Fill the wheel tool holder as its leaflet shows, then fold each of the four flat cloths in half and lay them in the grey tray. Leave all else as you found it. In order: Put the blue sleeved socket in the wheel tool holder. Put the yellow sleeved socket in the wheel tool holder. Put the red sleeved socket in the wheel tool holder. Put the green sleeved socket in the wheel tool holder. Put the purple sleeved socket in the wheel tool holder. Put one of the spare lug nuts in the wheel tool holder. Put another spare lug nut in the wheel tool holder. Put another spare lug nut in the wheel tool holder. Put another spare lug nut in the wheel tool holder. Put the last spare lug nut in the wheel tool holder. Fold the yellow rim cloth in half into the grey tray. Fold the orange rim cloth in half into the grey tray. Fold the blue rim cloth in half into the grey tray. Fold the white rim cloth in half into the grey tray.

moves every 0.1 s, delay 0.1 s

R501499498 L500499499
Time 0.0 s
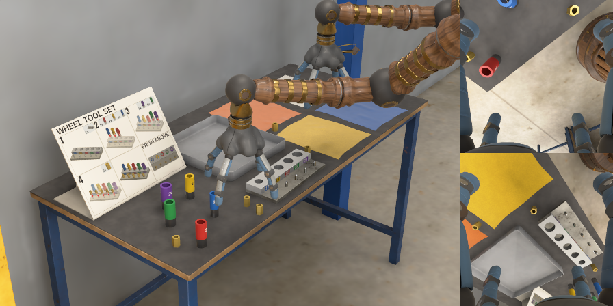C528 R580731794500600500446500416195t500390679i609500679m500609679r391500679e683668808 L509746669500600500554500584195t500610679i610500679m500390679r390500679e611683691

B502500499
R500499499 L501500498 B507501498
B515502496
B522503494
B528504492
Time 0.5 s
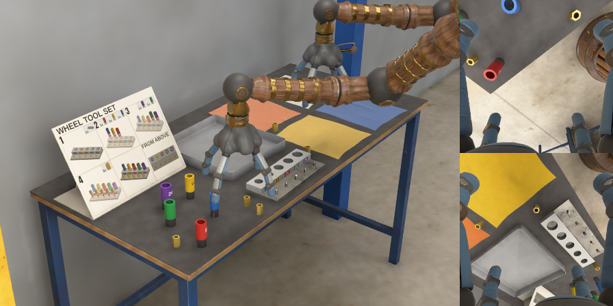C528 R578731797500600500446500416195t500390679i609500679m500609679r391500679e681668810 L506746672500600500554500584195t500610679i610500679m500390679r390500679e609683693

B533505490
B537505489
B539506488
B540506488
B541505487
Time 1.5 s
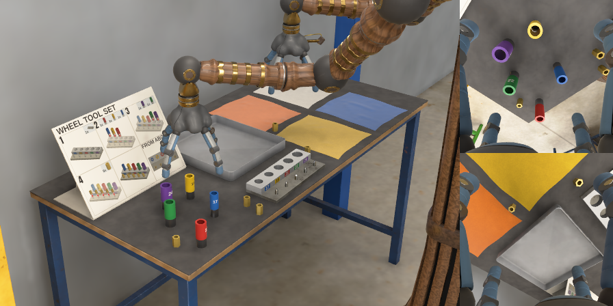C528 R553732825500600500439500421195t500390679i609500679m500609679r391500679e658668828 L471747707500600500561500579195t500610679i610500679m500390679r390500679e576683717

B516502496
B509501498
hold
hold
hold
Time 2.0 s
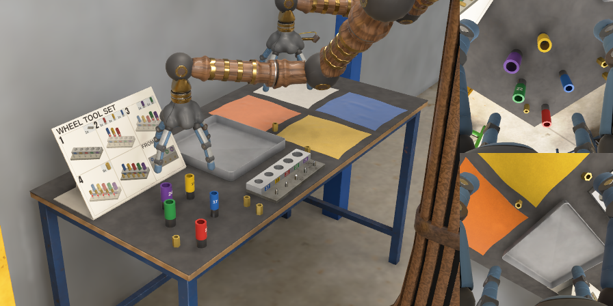C528 R550731829500600500438500422195t500390679i609500679m500609679r391500679e654668832 L467746711500600500562500578195t500610679i610500679m500390679r390500679e571683722

hold
hold
L500501499500503500500t500498500i498500500m500502500r502500500
L502500497500505500500t500492500i492500500m500508500r508500500
L504500496500508500500t500488500i488500500m500512500r512500500
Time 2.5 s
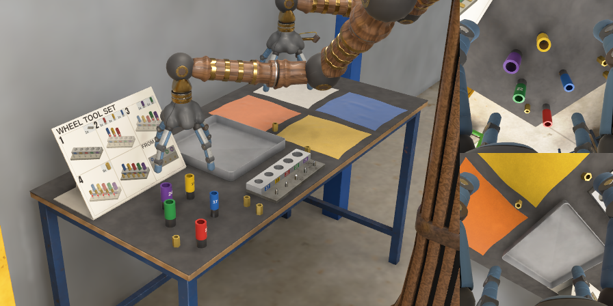C528 R550732829500600500438500422195t500390679i609500679m500609679r391500679e654668831 L467747711500600500565500576195t500608679i608500679m500392679r392500679e571684722

L505501495500511500500t500489500i489500500m500511500r511500500
L506502495500514500500t500492500i489500500m500511500r511500500
L506502495501517500500t500495500i489500500m500511500r511500500
L506502494500518500500t500495500i489500500m500511500r511500500
L506502494500518500500t500494500i489500500m500511500r511500500
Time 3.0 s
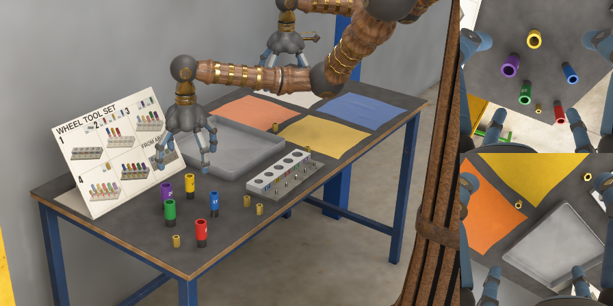C528 R550731828500600500438500422195t500390679i609500679m500609679r391500679e654668831 L469747710500600500580500560165t500594679i591500679m500409679r409500679e573688718

L506502494500517499500t500493500i489500500m500511500r511500500
L506502494500517499500t500492500i489500500m500511500r511500500
L506502494501517500500t500491500i488500500m500512500r512500500
L507502494501517500500t500491500i488500500m500512500r512500500e503507491
L507502495500518500500t500491500i488500500m500512500r512500500
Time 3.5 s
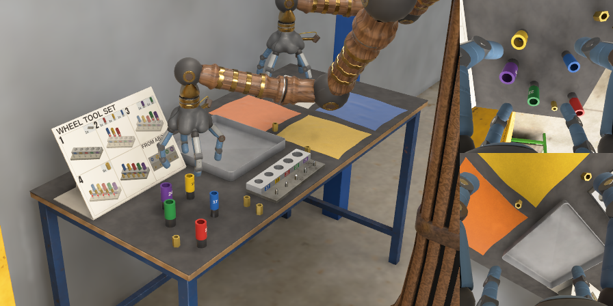C528 R550731828500600500438500422195t500390679i609500679m500609679r391500679e654668831 L473749707500600500596500527133t500581679i572500679m500428679r428500679e576695711

L507503495500518500500t500491500i488500500m500512500r512500500
L506502494500517499500t500491500i488500500m500512500r512500500
L506502494500517499500t500489500i488500500m500512500r512500500
L506502494501517500500t500488500i487500500m500513500r513500500
L506502494501517500500t500488500i487500500m500513500r513500500
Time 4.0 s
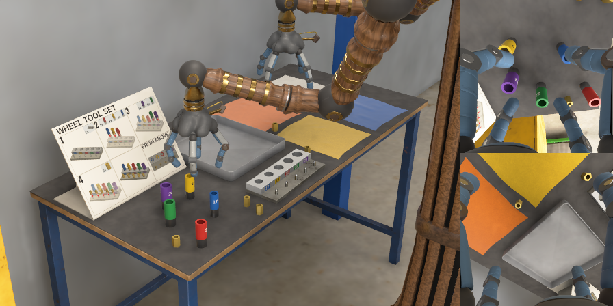C528 R550731828500600500438500422195t500390679i609500679m500609679r391500679e654668831 L476750705500600499600500493100t500565679i554500679m500446679r446500679e578700704

L507502495500518500500t500487500i488500500m500512500r512500500
L507502495500518500500t500487500i494500500m500506500r506500500
L506502494500517499500t500487500i495500500m500505500r505500500e501506490
L506502494500517499500t500497499i495500499m500505499r505500499e500505491
L507502495501517500500t500490496i482500494m500518494r518500494e501506488
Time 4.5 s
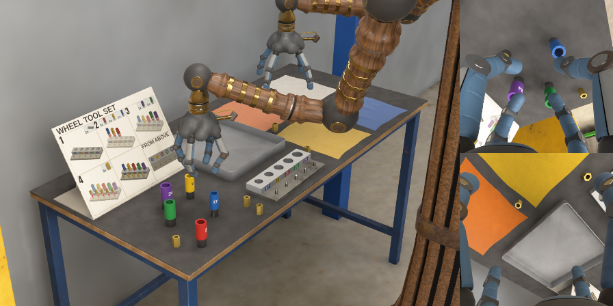C528 R550731828500600500438500422195t500390679i609500679m500609679r391500679e654668831 L479751703500600499593500463068t500546679i542500679m500458679r458500679e581705695

L507502494500517500500t500495500i499500500m500501500r501500500e502507486
L507502494500518500500t500493498i493500497m500507497r507500497e500506487
L506502494500518500500t500503502i509500503m500491503r491500503
L506502495501517499500t500501501
L507503494501517499500i507500502m500493502r493500502
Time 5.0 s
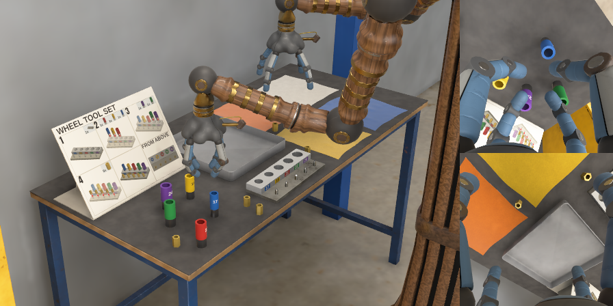C528 R550731828500600500438500422195t500390679i609500679m500609679r391500679e654668831 L483753700500600499572500431055t500540678i535500678m500465678r465500678e583710686

L507503494500517500500
L506502495500518500500
L506502494500518500500
L507502494500517500500
L507502495501517499500
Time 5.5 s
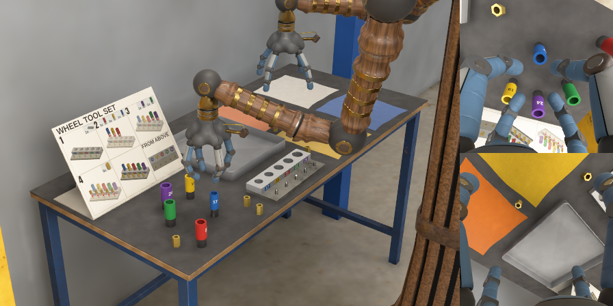C528 R550731828500600500438500422195t500390679i609500679m500609679r391500679e654668831 L486754698500600499545499411060t500540679i540500679m500460679r460500679e584713676

L507502495501517499500
L506501495500515500500
L505501496500512500500
L504501496500509500500
L503501497500507500500
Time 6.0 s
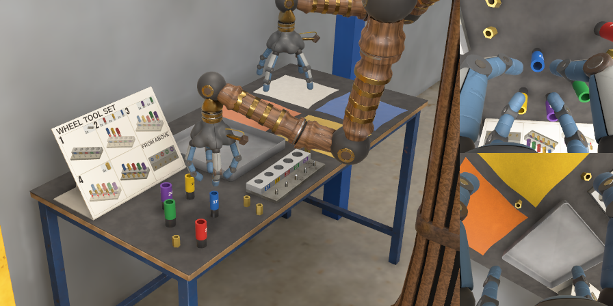C528 R550731828500600500438500422195t500390679i609500679m500609679r391500679e654668831 L490755696500600499518499402060t500540679i540500679m500460679r460500679e585716667

hold
hold
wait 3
L501499498
hold
L501499498
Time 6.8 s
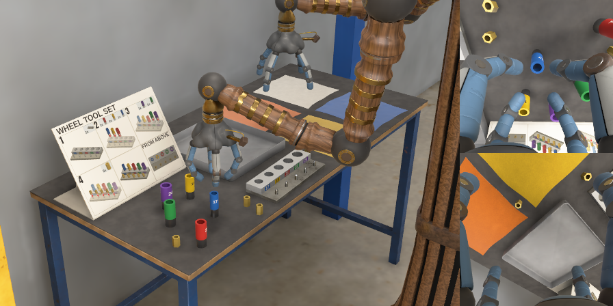C528 R550731828500600500438500422195t500390679i609500679m500609679r391500679e654668831 L490755695500600499514499401060t500540679i540500679m500460679r460500679e585716665

hold
hold
L501501499501502500500t500498500i497500500m500503500r503500500
L501503499501505500500t500495500i495500500m500505500r505500500
L501504499500508500500
L500505499500510500500t500499500i499500500m500501500r501500500
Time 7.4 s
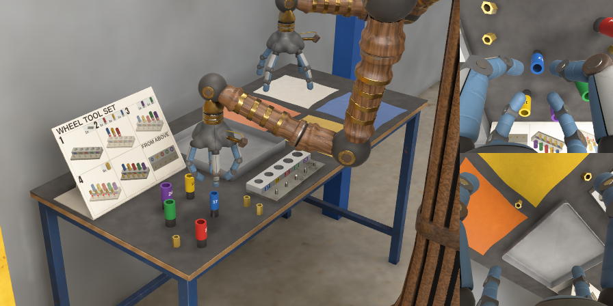C528 R550731828500600500438500422195t500390679i609500679m500609679r391500679e654668831 L490756695500600500510500401056t500538679i538500679m500462679r462500679e585716664

L500507499500513500500t500494497i490500496m500510496r510500496
L500508498500515500500t500498500i498500500m500502500r502500500e500500501
L500508498501516500500t500495498i492500497m500508497r508500497e501500500
L501508499501516500500t500490496i485500493m500515493r515500493
L501509499500516500500t500500501i499500500m500501500r501500500
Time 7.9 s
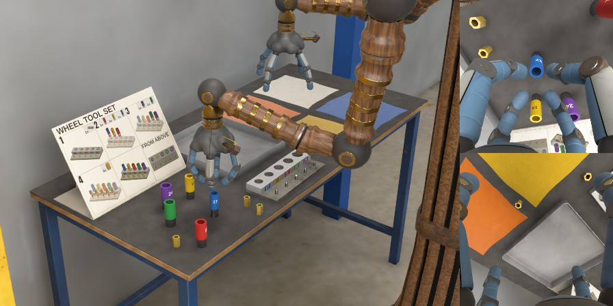C528 R550731828500600500438500422195t500390679i609500679m500609679r391500679e654668831 L490760695500600500485500401043t500532678i531500677m500469677r469500677e585717662

L500509498500516500500t500505503i508500504m500492504r492500504
L500508498501516500500
L500508499501516500500
L501509499500516500500
L501509499500515501500
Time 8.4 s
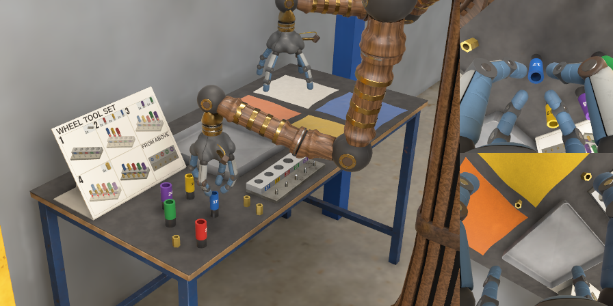C528 R550731828500600500438500422195t500390679i609500679m500609679r391500679e654668831 L489765695501600500455501411046t500533679i533500679m500467679r467500679e585717660

L501508499501511501500
L501508498501506500500
L500508499500503500500
L500508499
L501507500
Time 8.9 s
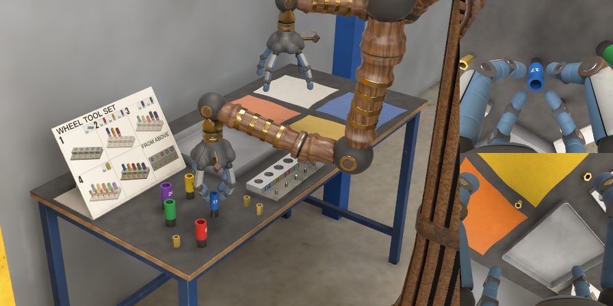C528 R550731828500600500438500422195t500390679i609500679m500609679r391500679e654668831 L490770695500600500440501420047t500534679i533500679m500467679r467500679e585717657

L501506499
L501504499
L501503499
hold
hold
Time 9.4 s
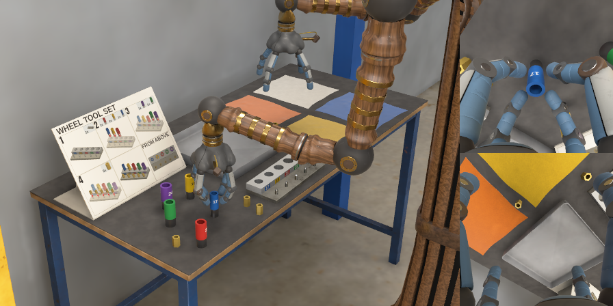C528 R550731828500600500438500422195t500390679i609500679m500609679r391500679e654668831 L490773695500600500440500420047t500534679i533500679m500467679r467500679e585717656

hold
Lt500495500i495500500m500505500r505500500
hold
Lt500495500i495500500m500505500r505500500
Lt500495500i495500500m500505500r505500500
Lt500495500i495500500m500505500r505500500
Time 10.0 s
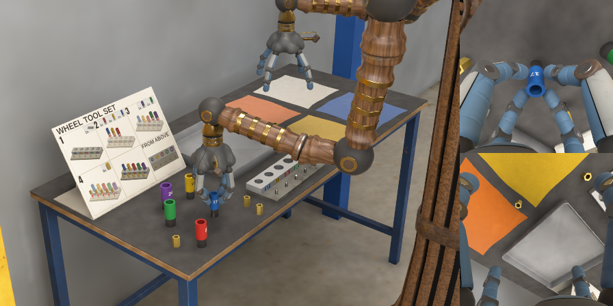C528 R550731828500600500438500422195t500390679i609500679m500609679r391500679e654668831 L490773695500600500440500420038t500529679i529500679m500471679r471500679e585717656

Lt500495500i495500500m500505500r505500500
Lt500495500i494500500m500506500r506500500
Lt500495500i494500500m500506500r506500500
Lt500499500i499500500m500506500r506500500
Lt500498499i497500499m500502499r502500499
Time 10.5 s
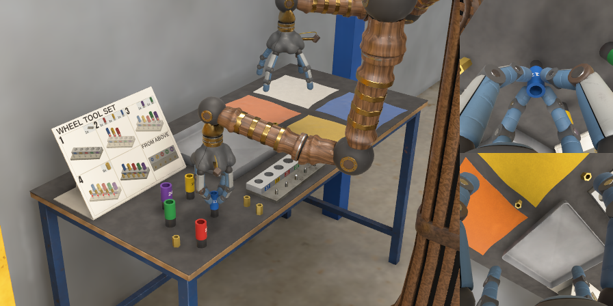C528 R550731828500600500438500422195t500390679i609500679m500609679r391500679e654668831 L490773695500600500440500420024t500522680i522500680m500478680r479500680e585717656

Lt500492496i487500494m500511494r510500494
Lt500486493i479500489m500518489r517500490
Lt500486492i479500488m500519489r519500489
Lr518500490
Lt500487493
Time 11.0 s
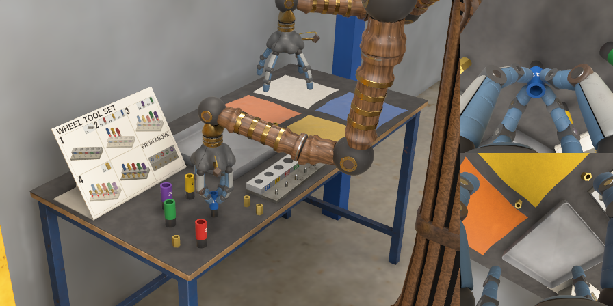C528 R550731828500600500438500422195t500390679i609500679m500609679r391500679e654668831 L490773695500600500440500420021t500520679i521500679m500480679r480500679e585717656

hold
Lr518501490
L501496499
L501492499
L500486499
L500480499
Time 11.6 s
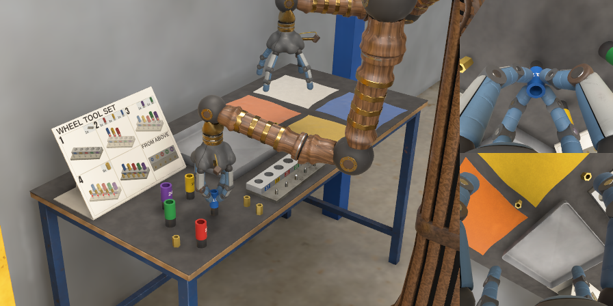C528 R550731828500600500438500422195t500390679i609500679m500609679r391500679e654668831 L490771695500600500440500420021t500520679i521500679m500480679r480500679e585717656

L501474500500498500500i479499488m500520488r519501489
L502468501500494500500t500485491i477499486m500522486r522501487
L507470505500490500500t500483490i475500484m500525485r524501485e499497518
L514479512500486500500t500482490i473500484m500525485r525501485
L521488520500485499500
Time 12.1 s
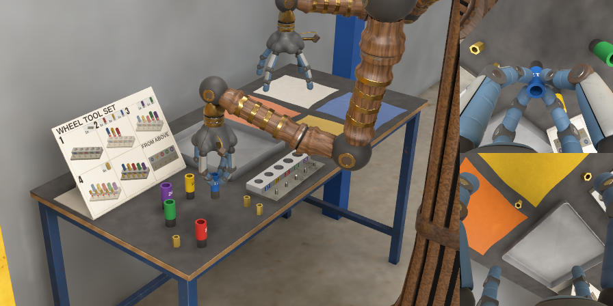C528 R550731828500600500438500422195t500390679i609500679m500609679r391500679e654668831 L491757697500600501449500414020t500520678i520500679m500480678r481500678e585717661

L524494522500485499500
L524499523500485500500
L524500523500485500500
L525500523500485499500
L525499523500485499500
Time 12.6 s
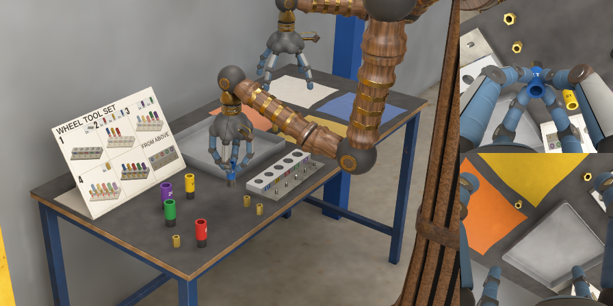C528 R550731828500600500438500422195t500390679i609500679m500609679r391500679e654668831 L504755710499600500476500403020t500520679i520500679m500480678r481500678e588718656

L524499523501485500500
L524499523501485500500
L525499523500485499500
L525499523500485499500
L522500521501489499500
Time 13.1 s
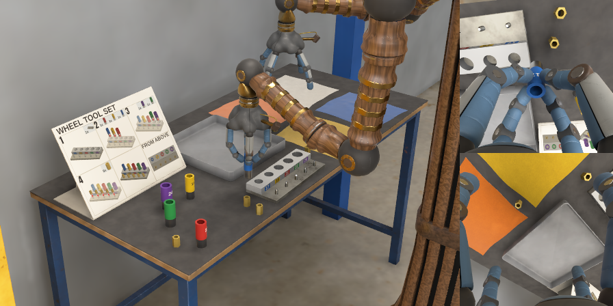C528 R550731828500600500438500422195t500390679i609500679m500609679r391500679e654668831 L517755724500600500506500400020t500520679i520500679m500480678r481500678e589718655

L519502518501494500500
L513504512
L507507505
L502507500
hold
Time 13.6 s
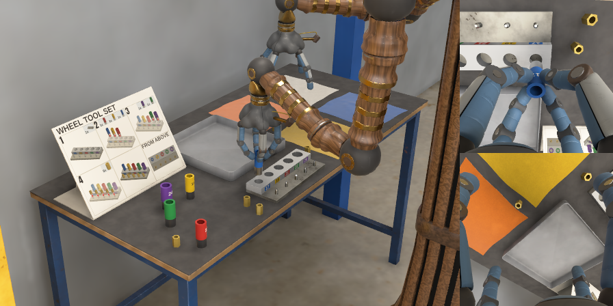C528 R550731828500600500438500422195t500390679i609500679m500609679r391500679e654668831 L525758731499600500514500401020t500520679i520500679m500480678r481500678e590718655

hold
hold
hold
L501500499
L501501499
L501503498
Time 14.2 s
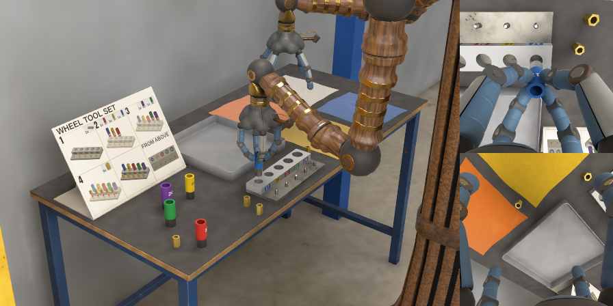C528 R550731828500600500438500422195t500390679i609500679m500609679r391500679e654668831 L525759731500600500514500401020t500520679i520500679m500480678r481500678e590718655

L501504498
L501505498
L501506498
L501507498
L501507499
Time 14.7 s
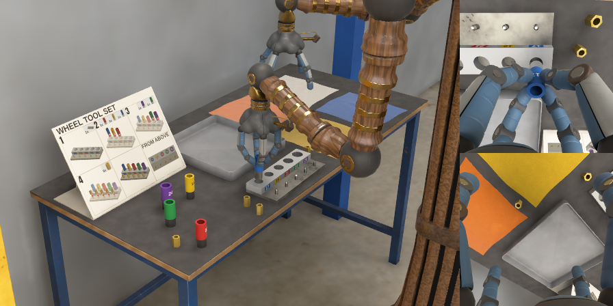C528 R550731828500600500438500422195t500390679i609500679m500609679r391500679e654668831 L525762731500600500514500401020t500520679i520500679m500480678r481500678e590718653

L501506499
L500506499
L500506498
L501506498
L501506499
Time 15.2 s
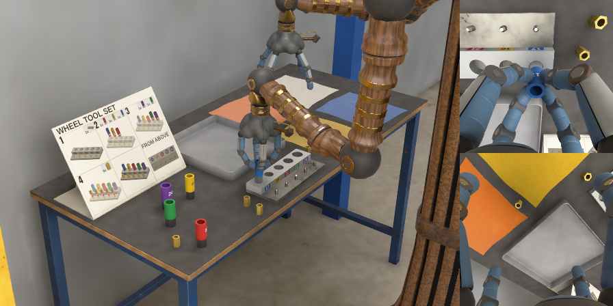C528 R550731828500600500438500422195t500390679i609500679m500609679r391500679e654668831 L525766731500600500514500401020t500520679i520500679m500480678r481500678e589718652

L500506499
L500505499
L500504498
L500503498
L500502498
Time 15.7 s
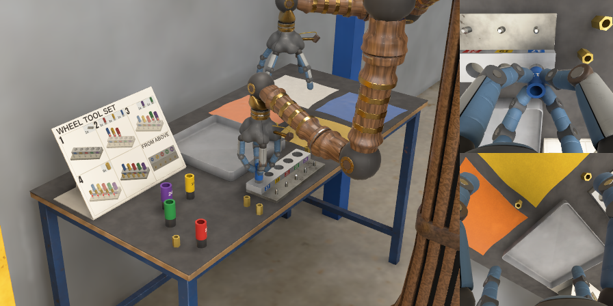C528 R550731828500600500438500422195t500390679i609500679m500609679r391500679e654668831 L525769731500600500514500401020t500520679i520500679m500480678r481500678e589718651

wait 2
L501499499
hold
Lt500486492i479500488m500519489r519501489
Lt500495498i493500497m500507497r507500497
Lt500501500i501500500m500499500r499500500
Lt500501500i501500500m500499500r499500500
L500500499t500502499i501500499m500499499r498500499
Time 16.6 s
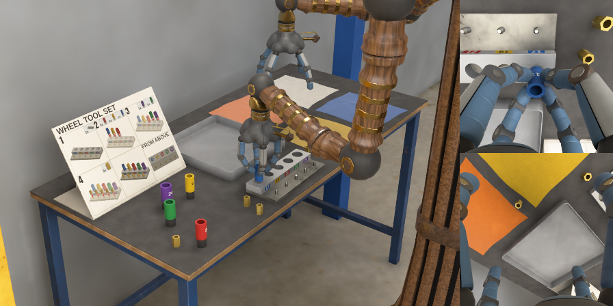C528 R550731828500600500438500422195t500390679i609500679m500609679r391500679e654668831 L525770731500600500514500401024t500522679i522500680m500478679r479500679e589718650

Lt500502499i502500499m500498499r498500499
Lt500505500i506500500m500495500r494500500
Lt500510500i511500500m500489500r489500500
Lt500510500i510500500m500489500r489500500
Lt500507500m500492500
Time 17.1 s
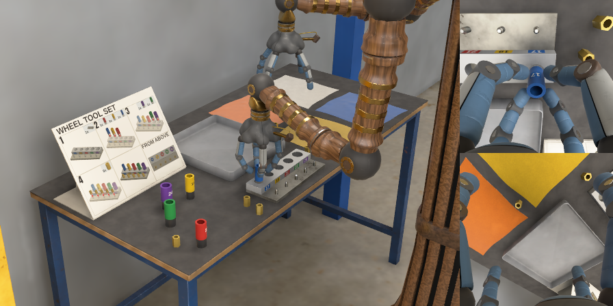C528 R550731828500600500438500422195t500390679i609500679m500609679r391500679e654668831 L525770731500600500514500401039t500530679i530500679m500471678r471500678e589718650

hold
hold
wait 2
L500494498t500501500i501500500m500499500r499500500
L500488498
L501481499
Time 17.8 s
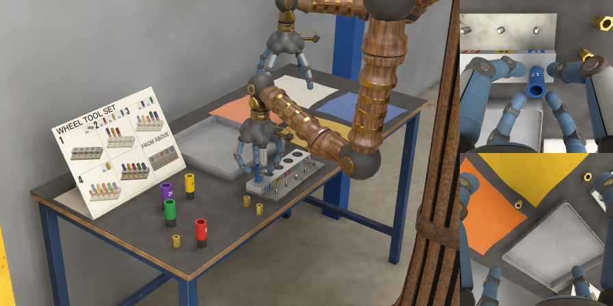C528 R550731828500600500438500422195t500390679i609500679m500609679r391500679e654668831 L525769731500600500514500401050t500535679i535500679m500465679r465500678e589718651

L500476499
L492474497
L482475495r500500501e505497531
L473484494500501499500e504496537
L468494494499502499500
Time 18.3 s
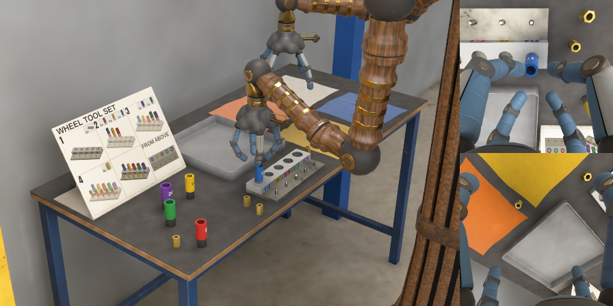C528 R550731828500600500438500422195t500390679i609500679m500609679r391500679e654668831 L521757730499600501514501401051t500536679i535500679m500465679r465500678e590718658

L463499492
L463499492500501501500
L463499491500502501500
L463500492
L463500492500501502500
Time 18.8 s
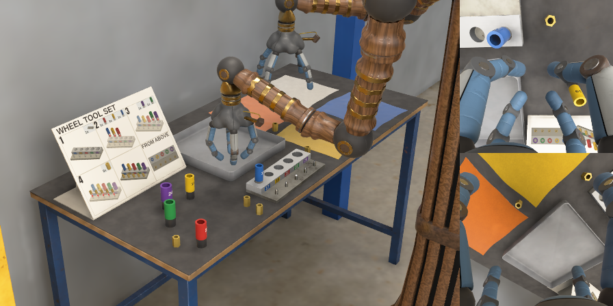C528 R550731829500600500438500422195t500390679i609500679m500609679r391500679e654668831 L501755727502600500511500401051t500536679i535500679m500465679r465500679e587714676

L463500492500502502500
L463500492e480486527
L463500492500501501500
L463501493500501501500
L466504493500501501500
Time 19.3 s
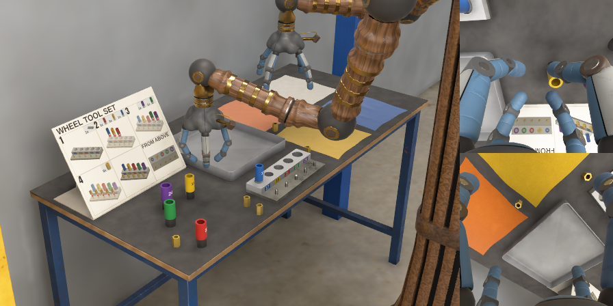C528 R550731828500600500438500422195t500390679i609500679m500609679r391500679e654668831 L481755723501600500508500400051t500536679i535500679m500465679r465500679e577707689

L476512495500502501500
L488518496
L496517498
L500513499
L501507499
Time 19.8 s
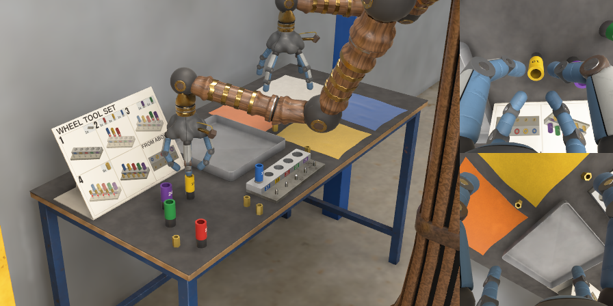C528 R550731828500600500438500422195t500390679i609500679m500609679r391500679e654668831 L469762721501600500506500400051t500536679i535500679m500465679r465500679e569704692

L501502499
hold
hold
L500503499
L500506499
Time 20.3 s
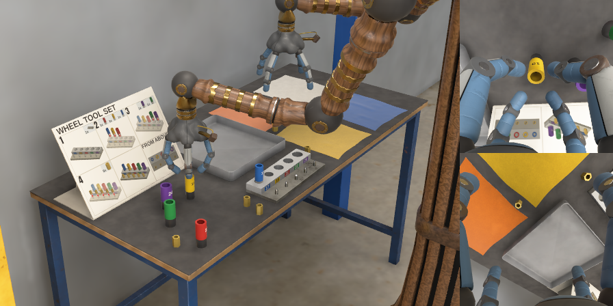C528 R550731828500600500438500422195t500390679i609500679m500609679r391500679e654668831 L469764721501600500506500400051t500536679i535500679m500465679r465500679e569704692

L501510499500501501500
L501513499
L501514499
L500512499
L500510499
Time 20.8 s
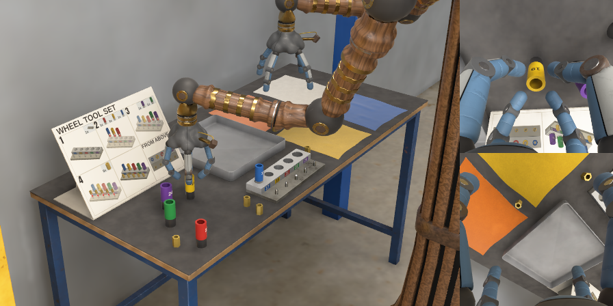C528 R550731828500600500438500422195t500390679i609500679m500609679r391500679e654668831 L470770721500600500505500400051t500536679i535500679m500465679r465500679e570705690

L501507499
L501503499
hold
hold
Lt500498500i497500500m500502500r504500500
